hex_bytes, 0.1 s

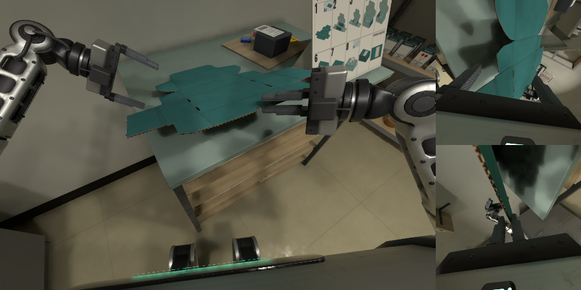R 104 229 272, -88 33 35, 18 91 -38, 14. L -190 269 387, 82 56 12, 51 -82 26, 110. Base. Head -6 54. Camera 388, 0 81 59, 100 0 0

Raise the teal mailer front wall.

7F380280D7FE7F87FDDF47F57E87E67F280B7F600080A8007FB800800
